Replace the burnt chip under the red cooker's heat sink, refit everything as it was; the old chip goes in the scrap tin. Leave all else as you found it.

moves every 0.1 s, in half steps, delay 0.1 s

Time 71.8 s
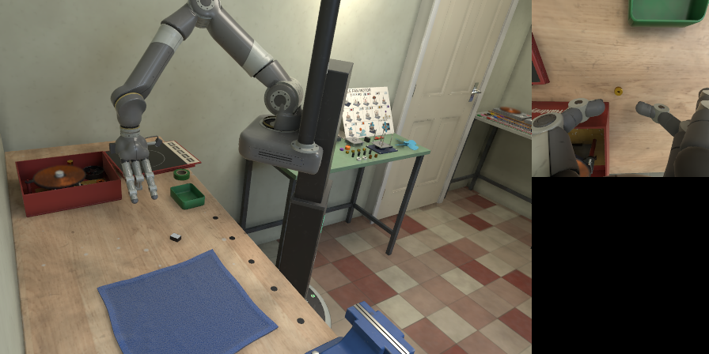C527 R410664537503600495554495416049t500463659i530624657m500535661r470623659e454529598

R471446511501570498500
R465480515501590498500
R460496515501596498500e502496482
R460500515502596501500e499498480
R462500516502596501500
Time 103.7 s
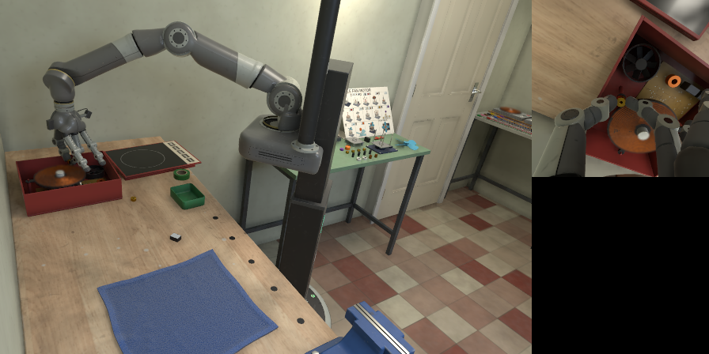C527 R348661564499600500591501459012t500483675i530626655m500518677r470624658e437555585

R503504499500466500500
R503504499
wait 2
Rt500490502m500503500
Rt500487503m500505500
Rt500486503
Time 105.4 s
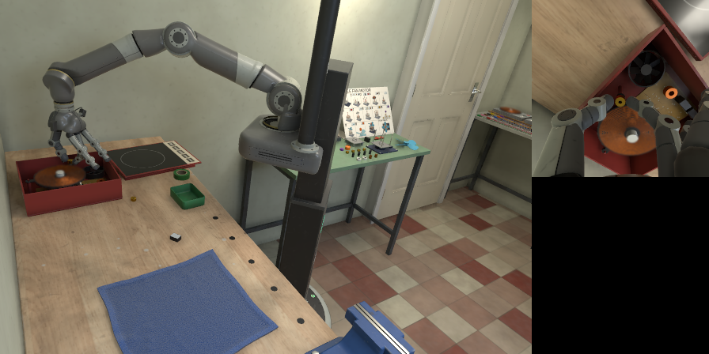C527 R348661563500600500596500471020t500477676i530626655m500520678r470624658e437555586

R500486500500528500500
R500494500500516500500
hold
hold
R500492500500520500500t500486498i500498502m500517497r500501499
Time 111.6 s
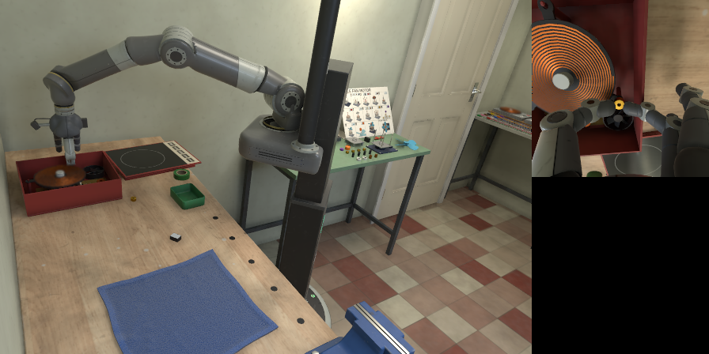C527 R348664564497600503446496584011t500480658i530599674m500514660r470597675e440556560

R500500500500418500500
R500500500500432500500
R500496500500456500500
R500492500500478500500
hold
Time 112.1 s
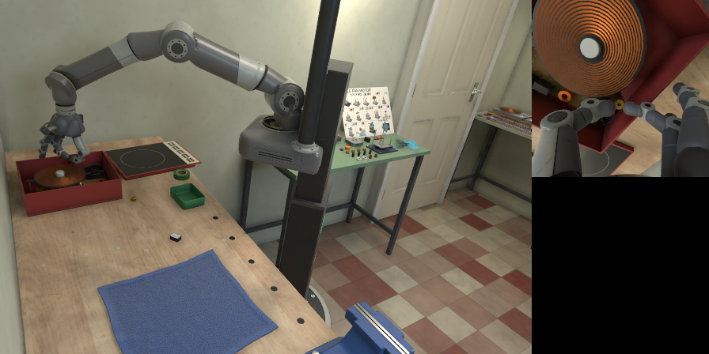C527 R347663563496600501407496537011t500480658i530595676m500514660r470595676e440553566

R500496500
hold
hold
R502486501
R501470503
R499452508500498500500
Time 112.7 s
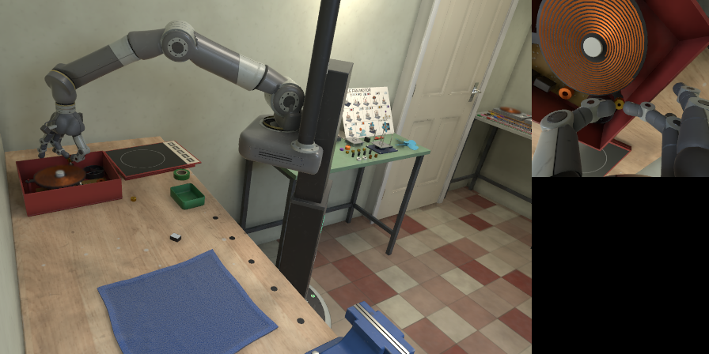C527 R347662564496600501407496535011t500480658i530595676m500514660r470595676e440552566

R498446523
R496462556500494500500
R494486585500490500500
R493498600500488500500
R493500600500488500500
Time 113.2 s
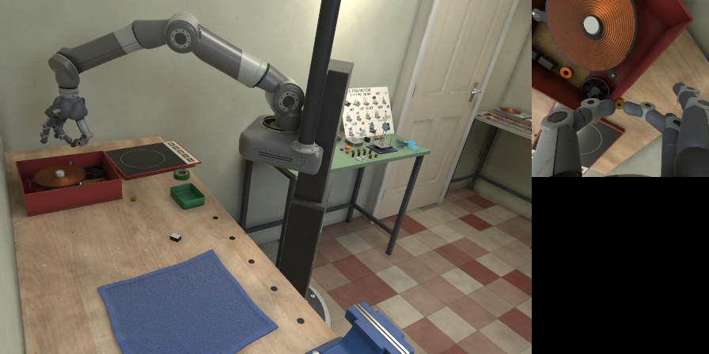C527 R347652572496600501405496532011t500480658i530595676m500514660r470595676e442547572

R494504598500490500500
R493514593502490501500
R495544571501492503500
R497574544499496502500
R499588521
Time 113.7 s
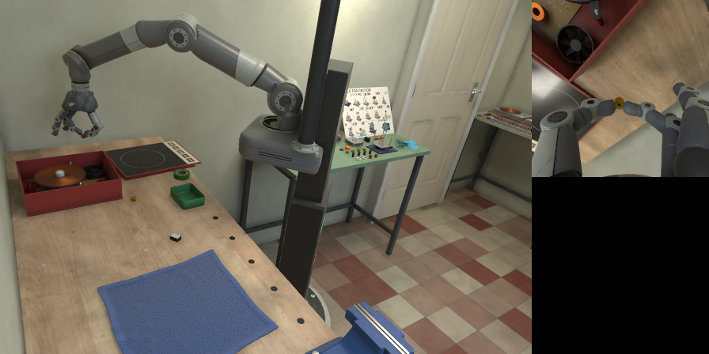C527 R345656600495600501402495521011t500480658i530595676m500514660r470595676e439550586

R498584506
R500564500502500501500
R501542498
R501522498
hold
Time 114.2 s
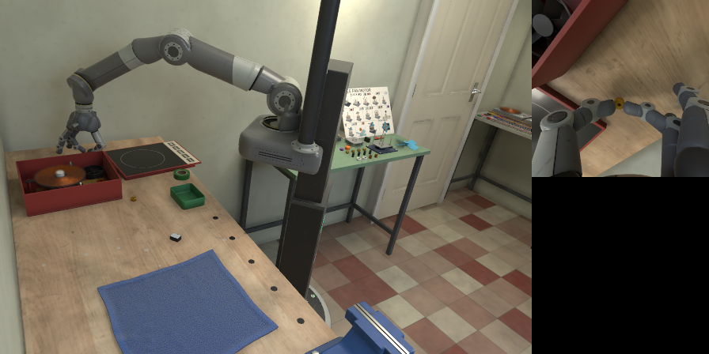C527 R345675603495600501402495520011t500480658i530595676m500514660r470595676e435561588

hold
hold
R500504500
R500510500
R500512500497498501500
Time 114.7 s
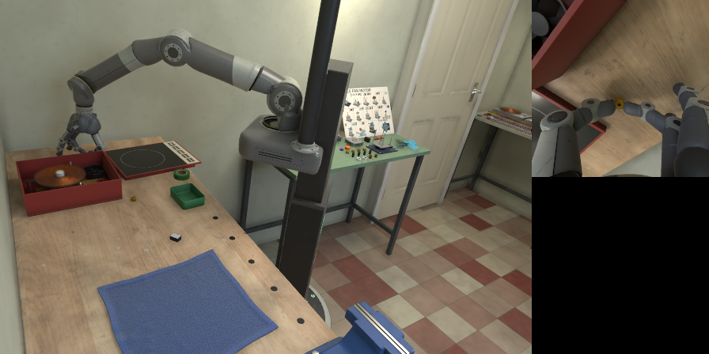C527 R345677603495600501402495520011t500480658i530595676m500514660r470595676e435562588

R500510500
R501506503
R500502500
hold
hold
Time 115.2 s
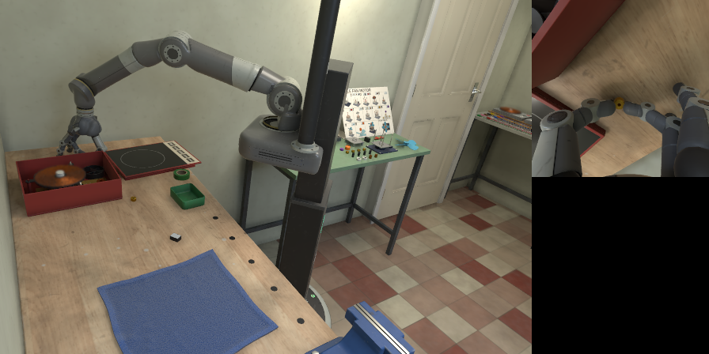C527 R345679603494600500402494520011t500480658i530595676m500514660r470595676e434563589

Rt500505497m500493497
Rt500502499m500498499
Rt500499500m500501500
Rt500497500m500502500
Rt500496500m500504500
Rt500494500i500508496m500508500r500508496
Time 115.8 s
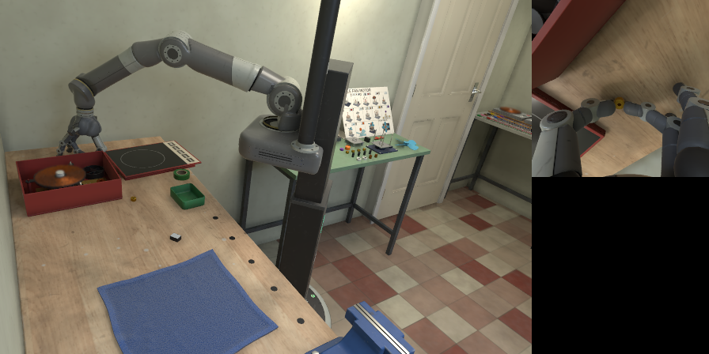C527 R345679603494600500402494520012t500480658i530595676m500515660r470595676e434563589

Rt500496500i500519490r500516491
Ri500520488r500517491
Ri500518488r500516490
Ri500512490r500513490
Ri500509493r500511491
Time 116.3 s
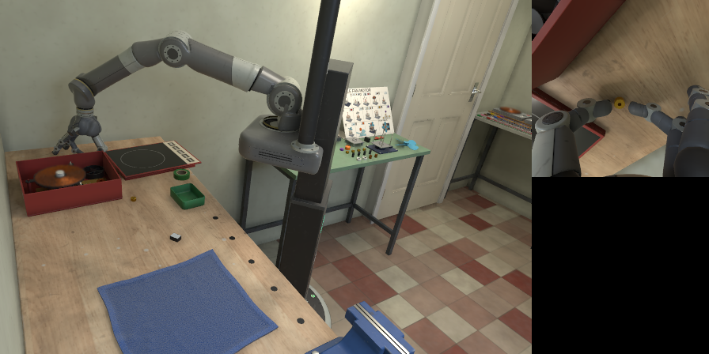C527 R345679603494600500402494520025t500475658i530615665m500523660r470613666e434563589

hold
Ri500503498r500505496
hold
hold
R500478500t500497500m500503500
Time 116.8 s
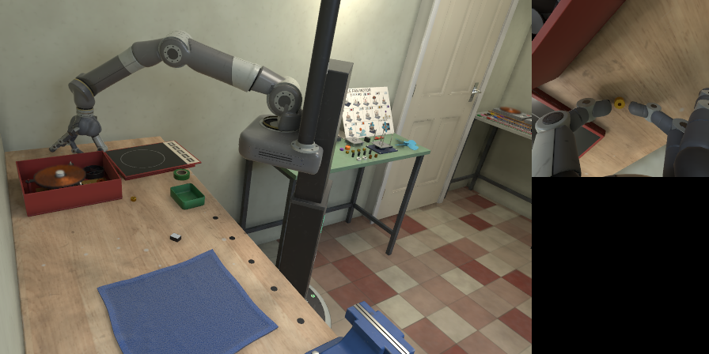C527 R345679603494600500402494520026t500474658i530625657m500523660r470624657e434563589

R500452500
R500426500m500503500
R503412497500504500500
R502406484501518498500
R503414467499536497500
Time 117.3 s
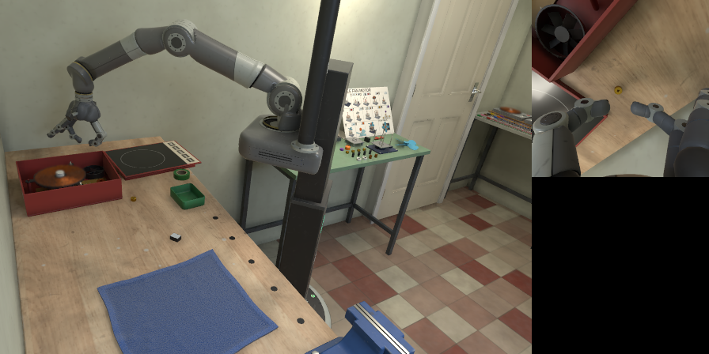C527 R345664602494600500402494521031t500472658i530625657m500526660r470624657e438554588

R504444442499560497500
R507476424499580497500
R506496415499588497500
R505500417499590497500
R505500417499592497500
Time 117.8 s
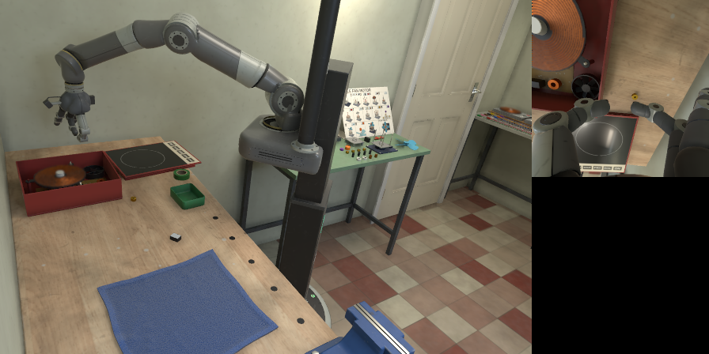C527 R346651584496600502439496579032t500472658i530625657m500526660r470625657e441548574

R506500413499594497500
R507500411498594499500
R508502414498594499500e509524435
R508500415497592501500
R505500417497590501500
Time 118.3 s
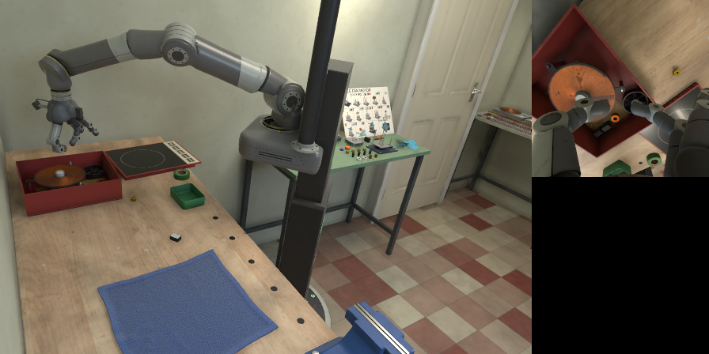C527 R348651560500600502524498597032t500472658i530625657m500526660r470625657e443554556

R506504419497588501500
R506512426498584499500
R505520446498560499500
R503530474498528499500
R500526494499508502500
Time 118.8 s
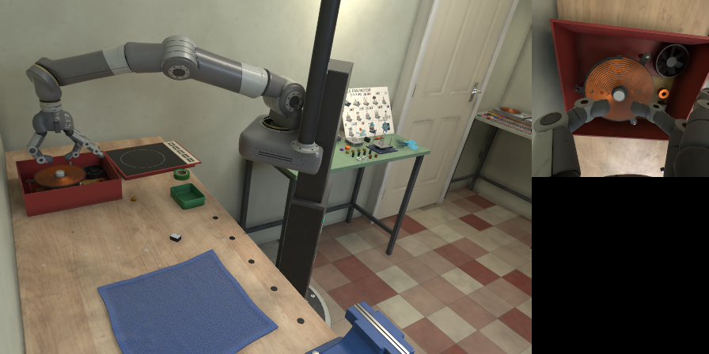C527 R349655541501600501582499558032t500472658i530625657m500526660r470625657e445561544

R500510500499502502500
hold
hold
R501522503
R502544501498498499500
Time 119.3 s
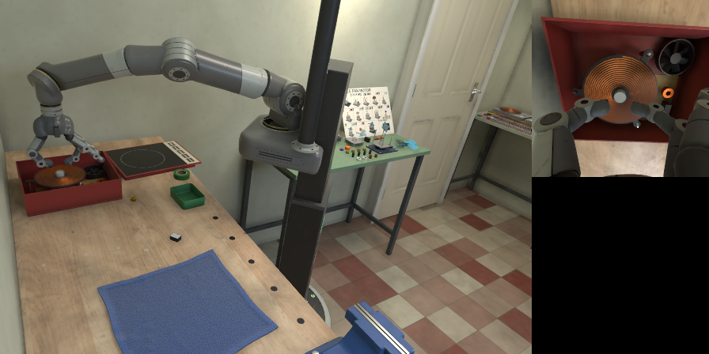C527 R349657540500600500583500556032t500472658i530625657m500526660r470625657e445562543

R502546501
R500532500500500500500
R502516501
hold
hold
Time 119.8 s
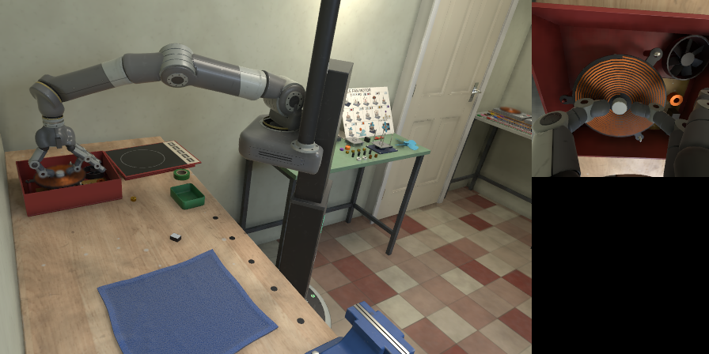C527 R350666540500600500582500557032t500472658i530625657m500526660r470625657e444566543

Rt500507500m500495500
hold
Rm500495500
Rt500499500m500495500
Rm500495500
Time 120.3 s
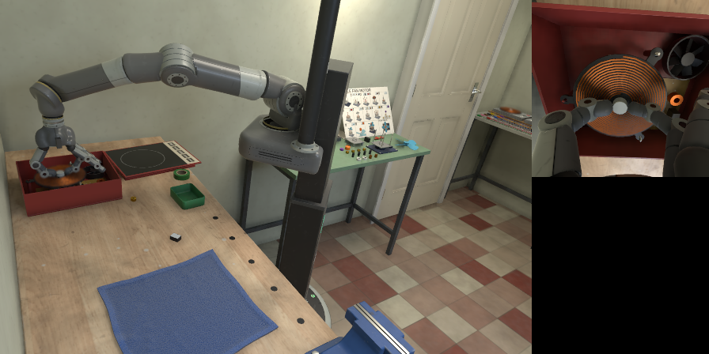C527 R350666540500600500582500557022t500476658i530625657m500522660r470625657e444566543

Rt500500499m500497499
Rt500506497i500497503m500492496r500495504
Rt500511495i500493506m500486492r500493506
Rt500512494i500491508m500484491r500493506
Rt500512495i500492506m500483491r500492506
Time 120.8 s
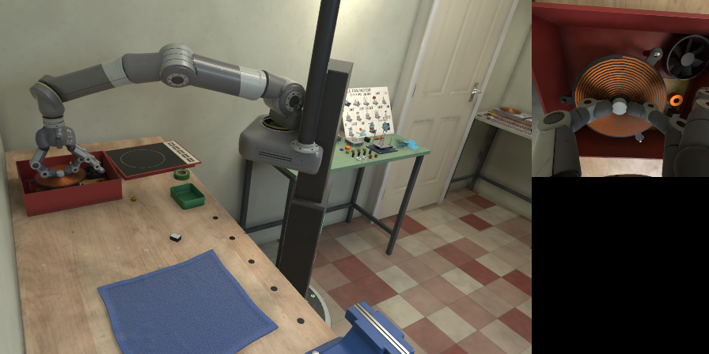C527 R350666540500600500582500557018t500477657i530620661m500518659r470620661e444566543

Ri500492506r500492506
Ri500493505r500492506
Rm500482491r500492505
Ri500504497r500510492
Ri500504497r500511492
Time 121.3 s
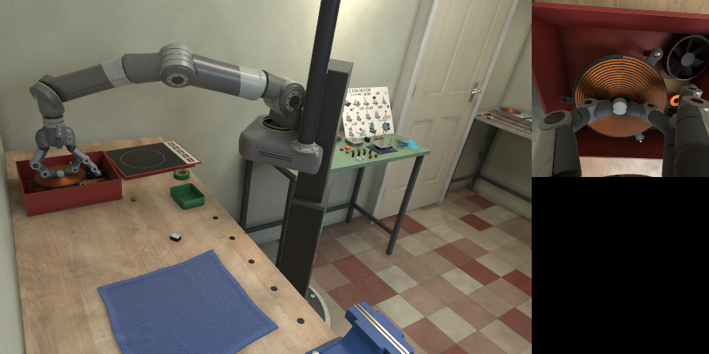C527 R350666540500600500582500557018t500477657i530607671m500518659r470609669e444566543

hold
Ri500504497r500509493
hold
hold
Rr500502498
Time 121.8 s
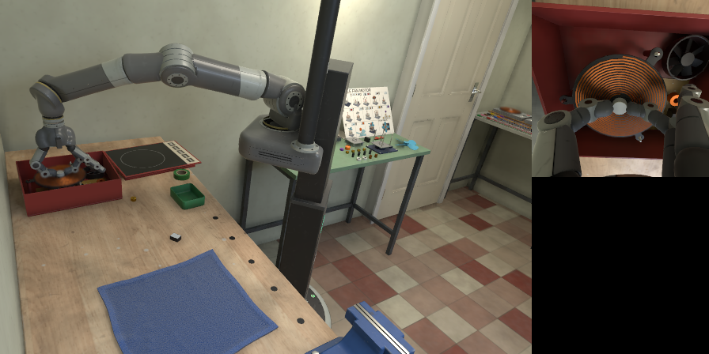C527 R350666540500600500582500557018t500477657i530607671m500518659r470625657e444566543

hold
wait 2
R500486500
R500472500
R500454500
R504442495
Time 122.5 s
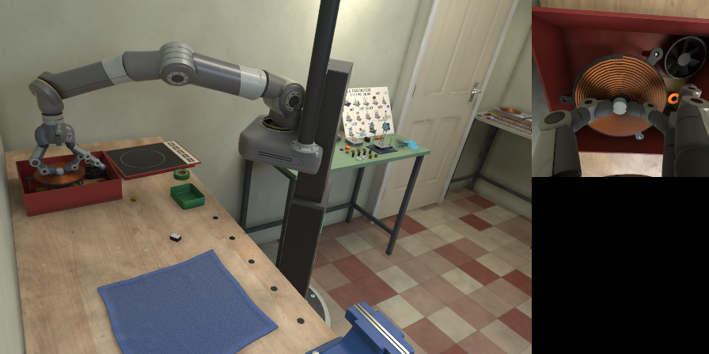C527 R350663541500600500583500556018t500477658i530607671m500518660r470626656e444565543

R520442473
R541452447
R557472427
R564490417
R565498415
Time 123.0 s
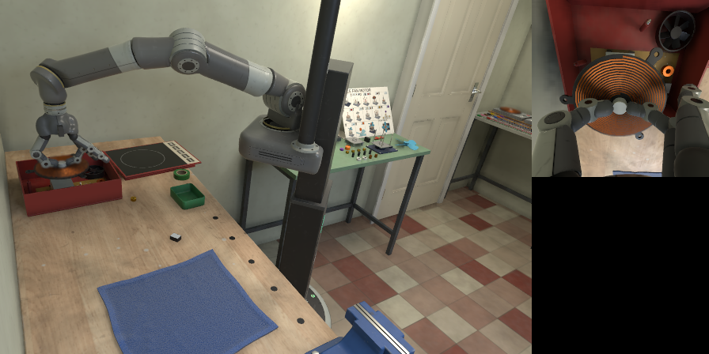C527 R358652530500600499582500557018t500477658i530607671m500518660r470626656e452554536

R564498417501502498500
R564498417
R564498417
R565500415
R562506418
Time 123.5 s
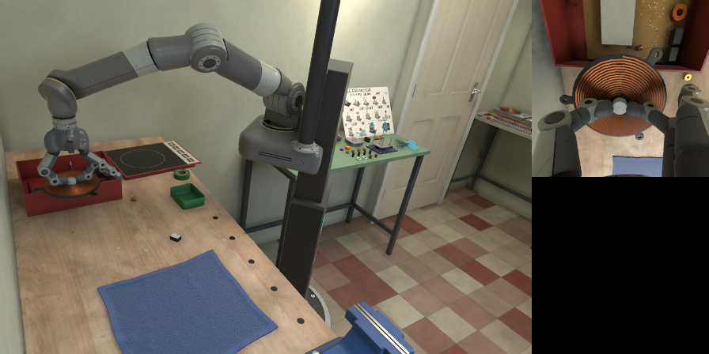C527 R377652504500600500583500556018t500477658i530607671m500518660r470626656e466548523

R549536435
R535570457e516536468
R516588478
R505588493
R499568502
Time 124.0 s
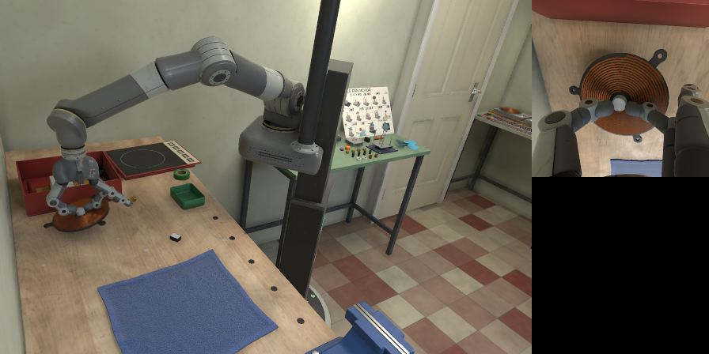C527 R387668491501600500583499556016t500478658i530607671m500517660r470626656e473554514

R501546503
R502522501
hold
hold
R499496502
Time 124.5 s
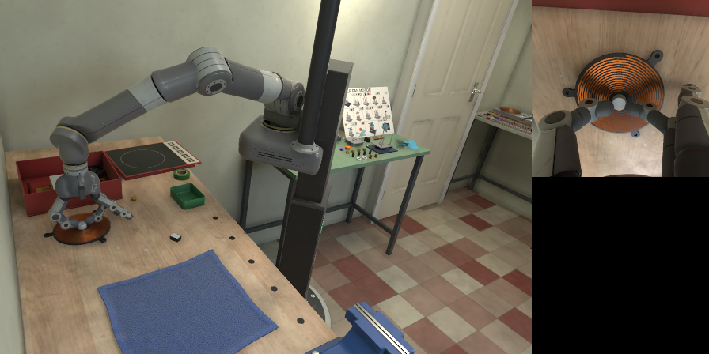C527 R387677491501600500583499556016t500478658i530607671m500517660r470626656e471561513

hold
hold
R499496502
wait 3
R501500498501498498500
R501504498501496496500
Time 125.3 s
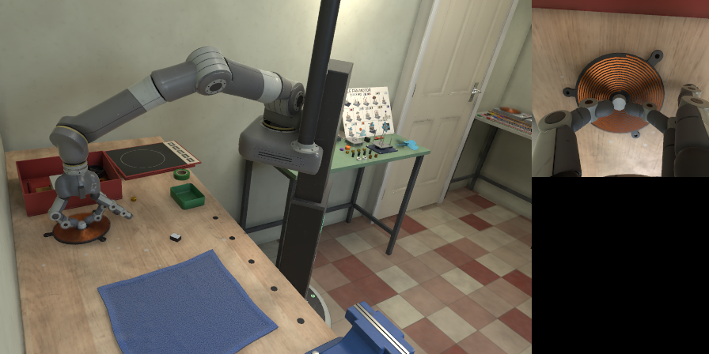C527 R387677491501600500583499556016t500478658i530607671m500517660r470626656e471560513

R502508501502494494500
R503508499502494494500
R503508499502494494500
R503512497502494494500
hold
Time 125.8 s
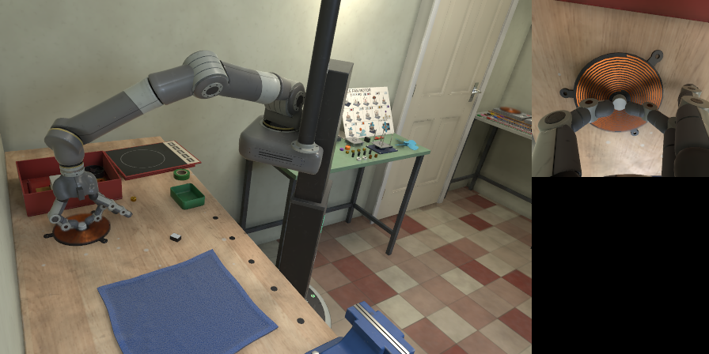C527 R387678491505600502580495560016t500478657i530607671m500518660r470626656e468563514

hold
hold
R502514501t500508496i500503498m500487493
Rt500503499i500501499m500495498
R504512501t500499500i500501500m500500501
Rt500497500m500502500
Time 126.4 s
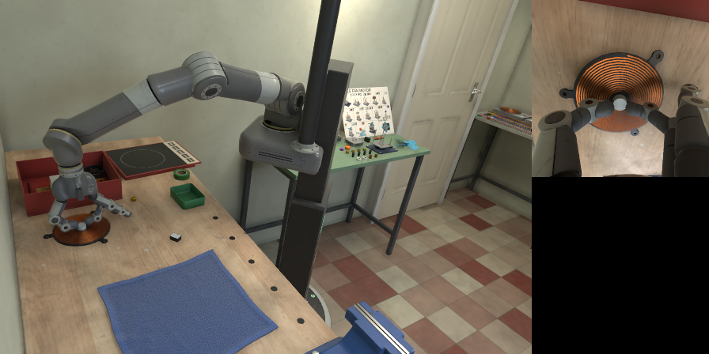C527 R387678490506600502579494561017t500478657i530605672m500518659r470626656e467564514

Rt500496500i500502499m500504501
Rt500495501m500505501
Rt500493501i500509494m500508500r500499501
Ri500511492m500506500
Rt500498500i500508494
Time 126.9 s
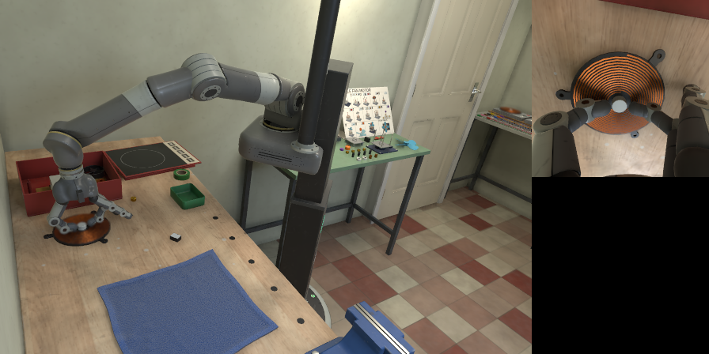C527 R388680491506600502579494561029t500472658i530611668m500525660r470626656e467565514

Ri500506495m500501500
Ri500506495
Ri500508493
hold
hold
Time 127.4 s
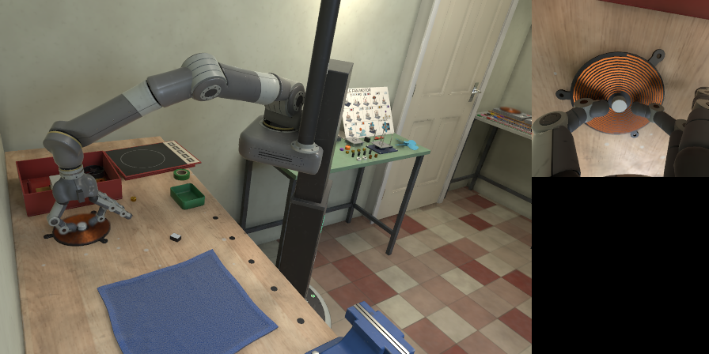C527 R388680491506600502579494561033t500471657i530622659m500527660r470625656e467565514

hold
Ri500501499
R500502500
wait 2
R502480501t500495501m500504500
R502454501t500488505m500513508
R500428500t500485514m500519518
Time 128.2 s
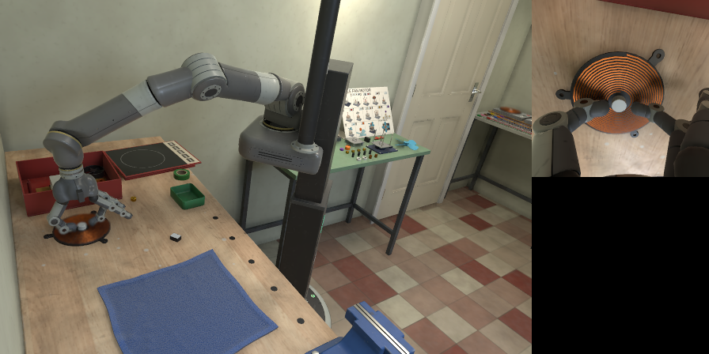C527 R388678491506600502579494561033t500471657i530625657m500527660r470625657e468564514

R499416502t500483517
R494410511m500509509
R484414522500500500500
R465438545499502502500m500500501
R448468566499504502500
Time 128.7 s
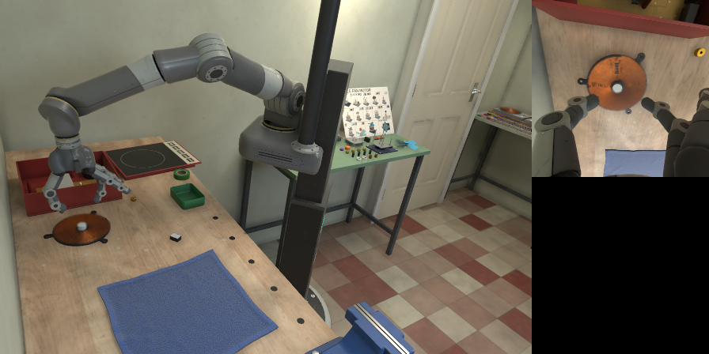C527 R386656493506600502579494561074t500450676i530625657m500547678r470625657e471552518

R440488576499504502500
R439496580499502502500
R441500579499502504500
R441500579499504504500
R440500578499504504500
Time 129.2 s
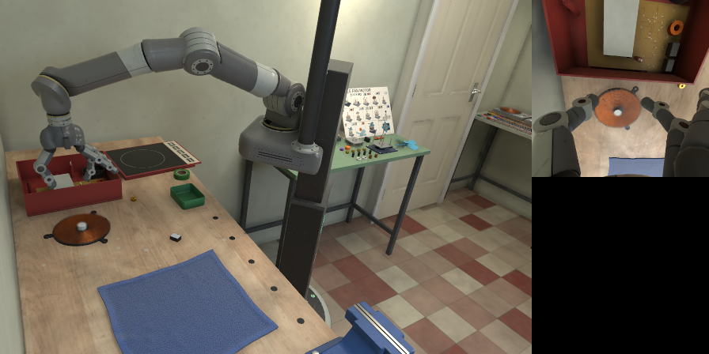C527 R372651511504600501581496559073t500451676i530625657m500547678r470625657e461551527

R440502576499504504500
R446508572499502504500
R454514562499502504500
R471524538
R486528516
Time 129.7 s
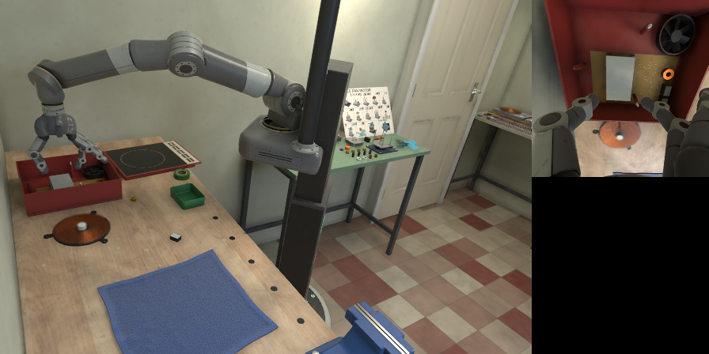C527 R355653533501600500583499556073t500451676i530625657m500547678r470625657e449557539

R497520503501500503500
R500506500
hold
hold
R499518502
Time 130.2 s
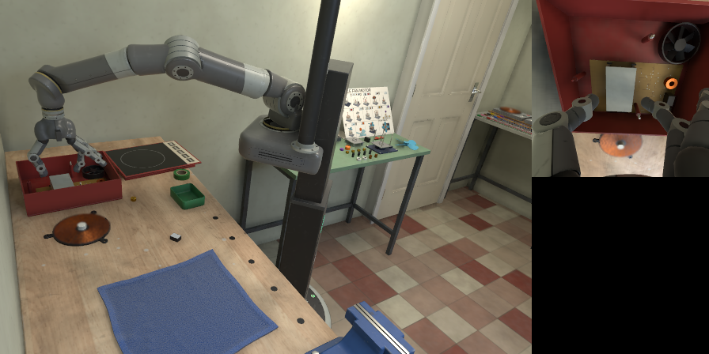C527 R353657535500600500583500556073t500451676i530625657m500547678r470625657e448560540

R499538502
R499550502
R499550502
R500538500
R500526500
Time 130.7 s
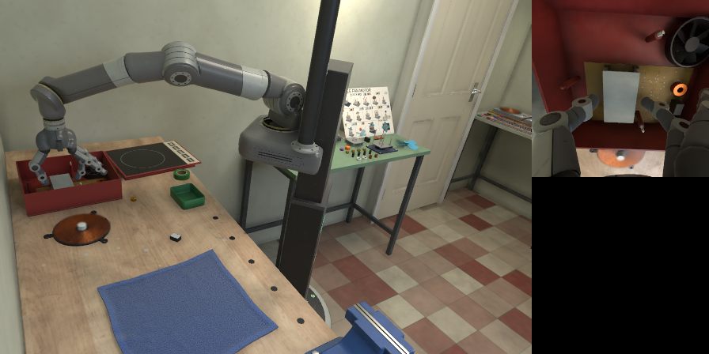C527 R353667535500600500583500556073t500451676i530625657m500547678r470625657e446565539

R500512500
hold
hold
hold
Rt500506493m500495493
hold
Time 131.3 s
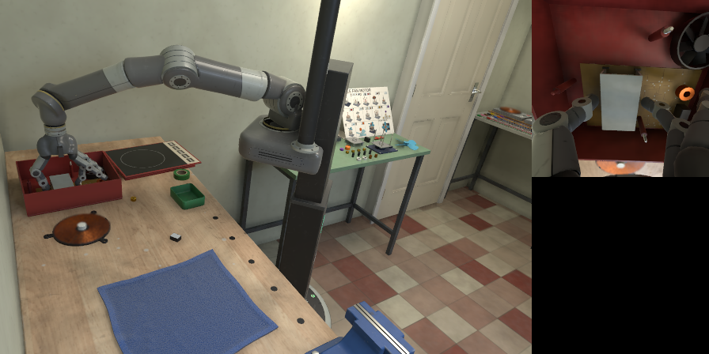C527 R353671535500600500583500556073t500451676i530625657m500547678r470625657e446567539

Rt500505493m500496493
Rt500504492m500496492
Rt500504493m500496493
Rm500496493
Rt500501503i500499501m500498502r500499501
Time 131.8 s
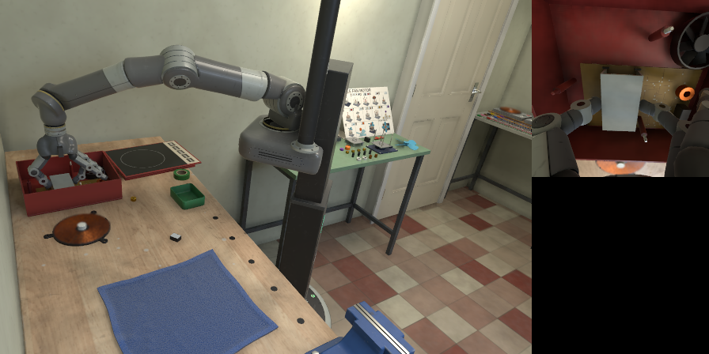C527 R353671535500600500583500556057t500459665i530625657m500539667r470625657e446567539

Rt500501505i500495504m500494502r500495504
Rt500503505i500493506m500491502r500493506
Rt500504502i500492506m500490499r500493506
Rt500507497i500492506m500491496r500492506
Ri500492506r500492506
